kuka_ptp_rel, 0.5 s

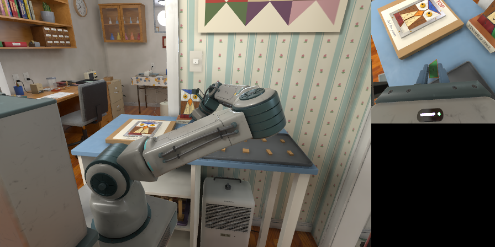R joints 79 65 91 110 145 -58 -57, 518 -54 74, 15 59 -79, 97 -25 0, 23. Torso joints 430. Base. Camera -288 -314 421, 88 31 -36, 33 -94 0

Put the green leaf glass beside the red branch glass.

PTP_REL {A1 -10.25, A2 -1.73, A3 1.41, A4 6.19, A5 1.15, A6 2.69, A7 0.79}
GRIP(16.7)
